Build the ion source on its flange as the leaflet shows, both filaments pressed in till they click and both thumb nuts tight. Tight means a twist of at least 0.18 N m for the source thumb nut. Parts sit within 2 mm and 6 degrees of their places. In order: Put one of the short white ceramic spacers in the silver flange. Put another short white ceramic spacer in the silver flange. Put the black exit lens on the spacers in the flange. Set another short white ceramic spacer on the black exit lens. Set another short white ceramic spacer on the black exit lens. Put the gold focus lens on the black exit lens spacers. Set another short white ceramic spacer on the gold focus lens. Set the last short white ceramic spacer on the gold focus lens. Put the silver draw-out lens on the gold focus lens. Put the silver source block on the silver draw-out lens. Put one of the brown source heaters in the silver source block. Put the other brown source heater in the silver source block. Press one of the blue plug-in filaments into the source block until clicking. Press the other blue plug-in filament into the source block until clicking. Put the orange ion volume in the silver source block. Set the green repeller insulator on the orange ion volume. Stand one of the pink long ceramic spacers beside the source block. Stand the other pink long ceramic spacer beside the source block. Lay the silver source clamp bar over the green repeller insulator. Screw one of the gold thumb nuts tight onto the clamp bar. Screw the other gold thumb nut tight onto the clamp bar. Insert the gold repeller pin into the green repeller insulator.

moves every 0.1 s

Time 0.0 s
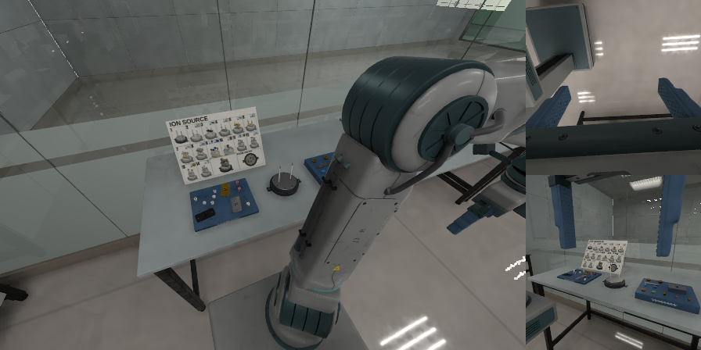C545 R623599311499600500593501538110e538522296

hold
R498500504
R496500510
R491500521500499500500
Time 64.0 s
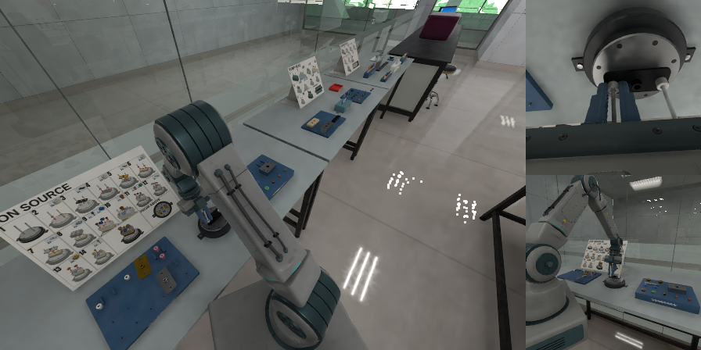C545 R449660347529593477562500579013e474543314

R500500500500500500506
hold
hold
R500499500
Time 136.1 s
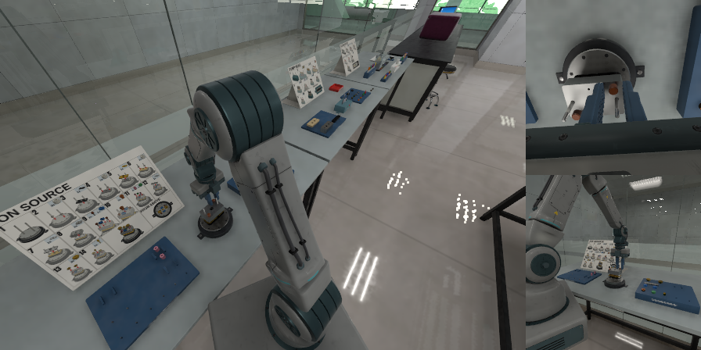C545 R454647361500600500561500579025e494530309

R500500500
hold
R500498500
R500492500
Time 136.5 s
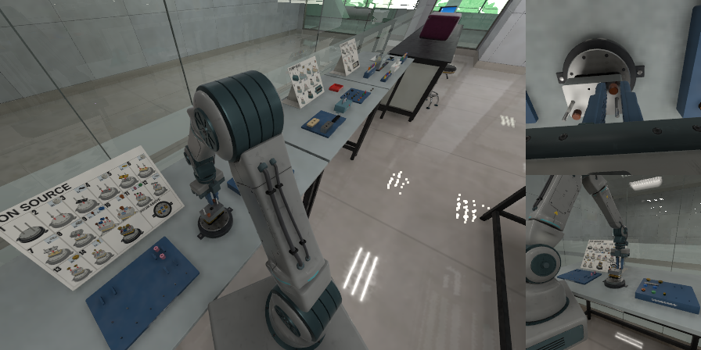C545 R454647361500600500561500579017e494530308

R501484500
R503472501
R507463503500498500500
R514470505500492500500
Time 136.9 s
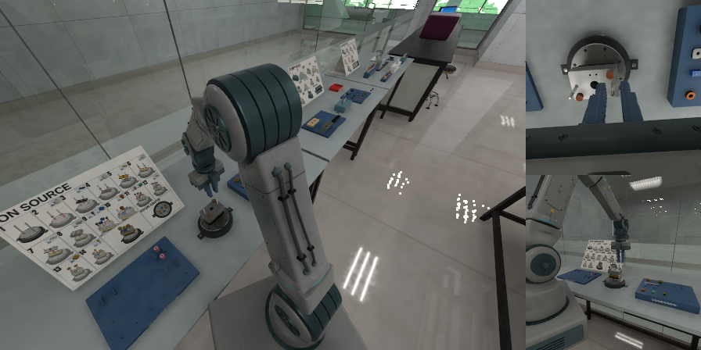C545 R456635362500600500559500581017e498527304

R519483507500485500500
R520494508500482499500
R519498507500481499511
R518501508500480500500
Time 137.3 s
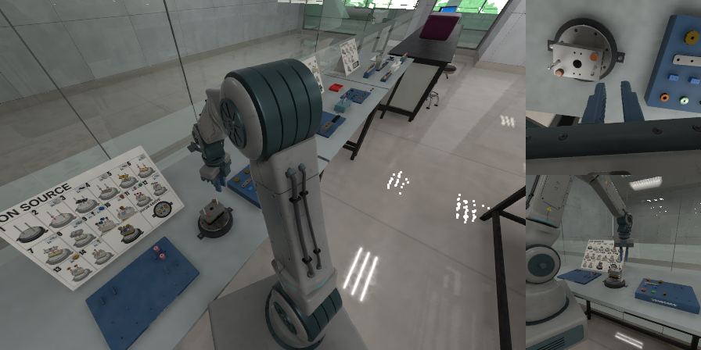C545 R464632365500600500536500593028e504525303

R518503509500480500500
R517504510500480500500
R515504511500480499500
R514505513500481499500
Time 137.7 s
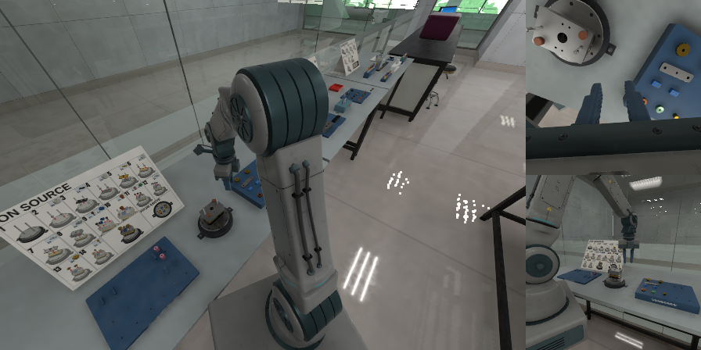C545 R471634370500600500507500600028e506526305

R513507514500481500500
R512507514500480500500e499504510
R511507514500480500500
R511508514500481500500
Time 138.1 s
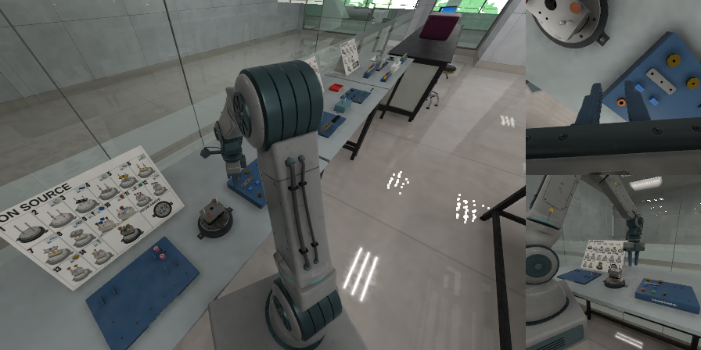C545 R476637375500600500479500598028e506527310

R511508514500481500500
R512508514501480500500
R511508514501480500500
R511508514500481500500
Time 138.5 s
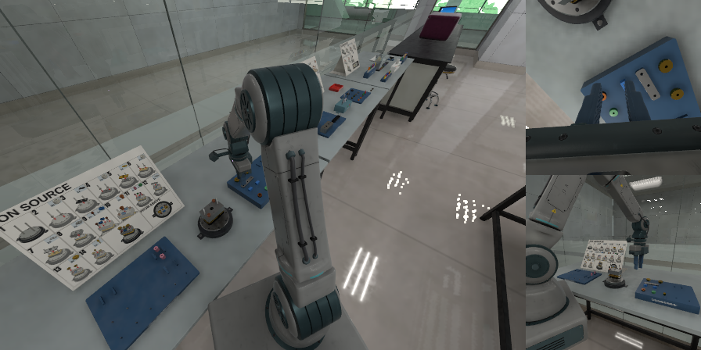C545 R480640381500600500455500589028e508529315

R511508515500481500500
R510508514500480500500
R510510513500480499500
R509515512501481499500
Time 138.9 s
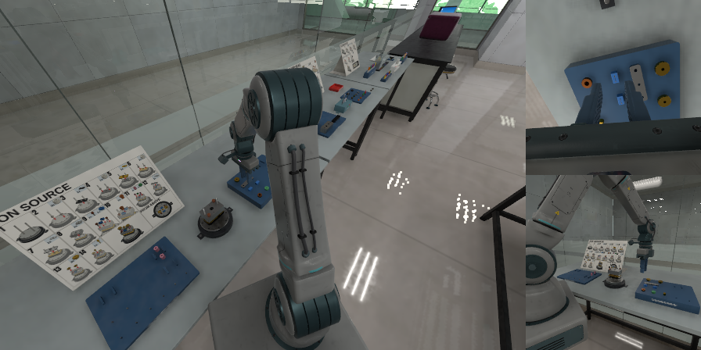C545 R484644387500600500429500570028e509532321

R508520511501483500500
R506520507500489500500
R503517503
R500510501500499500500
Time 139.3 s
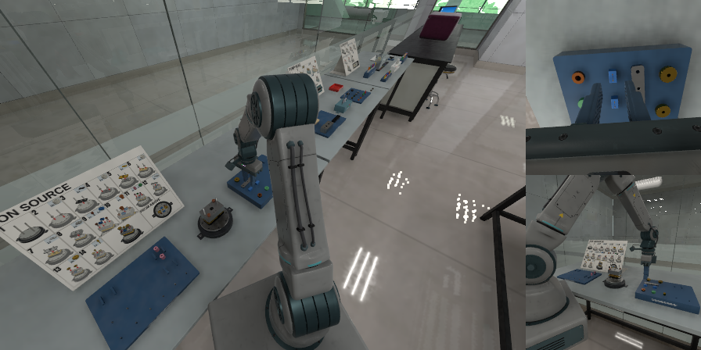C545 R486652390500600500420500560028e510536327

R500503500
hold
hold
R501505500500501500496
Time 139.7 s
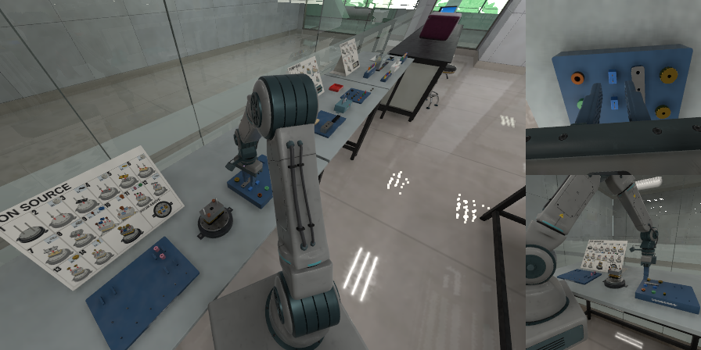C545 R486652390500600500420500560027e510536328

R501512500500502500500
R501520500
R501525499500501500500
R501521500
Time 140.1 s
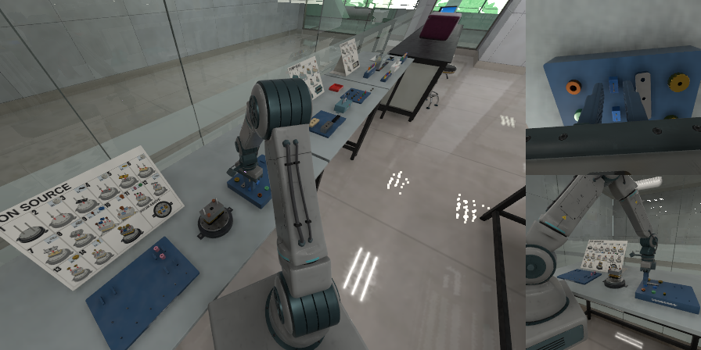C545 R487661390500600499421500561024e509539332

R500514500
R500506500
hold
hold
R500500500500500500482
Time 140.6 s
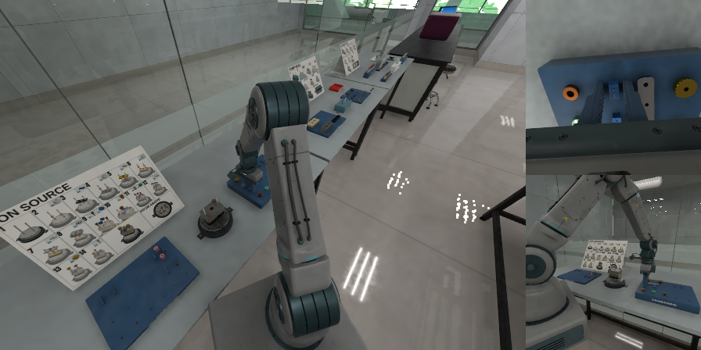C545 R487664390500600500421500561024e509540334

hold
hold
hold
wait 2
R500494500
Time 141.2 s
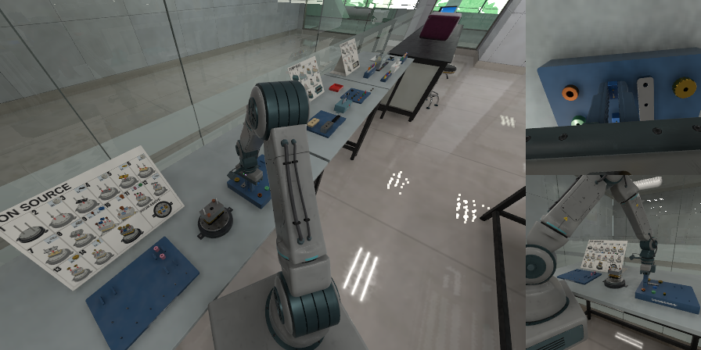C545 R487664390500600500421500561011e509540334

R500487500
R501478500
R499472498
R492465491
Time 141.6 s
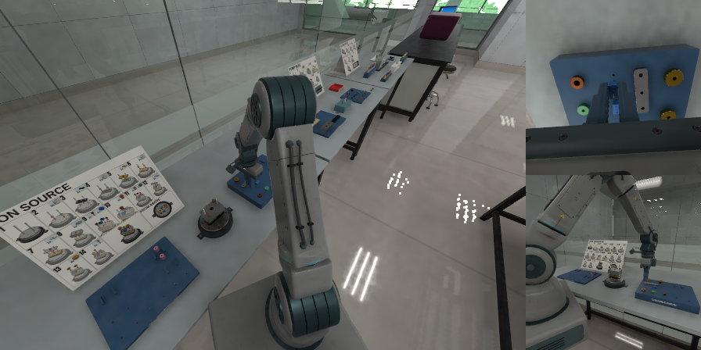C545 R486654389500600500421500561011e510537329

R484462481
R476465471
R471471465
R469474463
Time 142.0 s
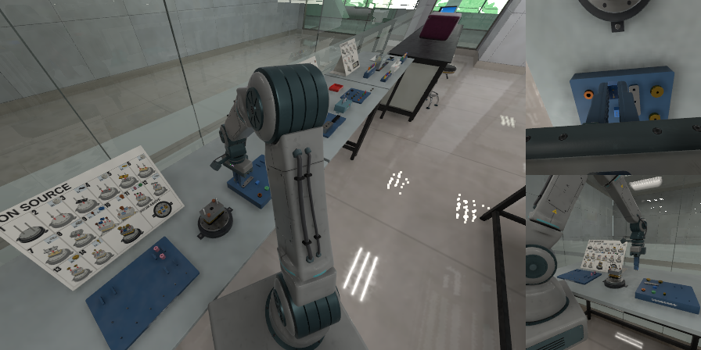C545 R476640377500600500421500561011e510529316

R468476463
R464480465
R460486467
R456494470
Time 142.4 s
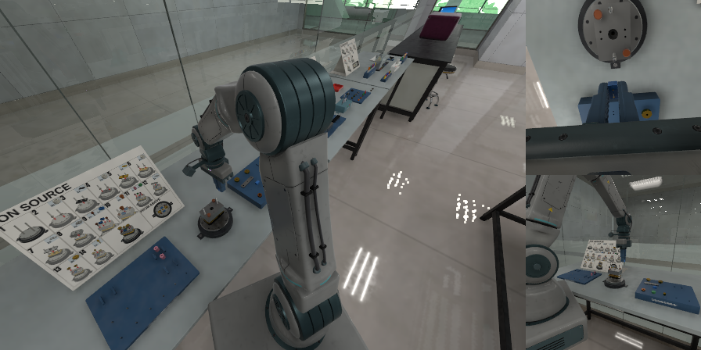C545 R461632362501600500421500561011e508525306

R457502474
R469517482e482505504
R484528492
R495528497500501501500
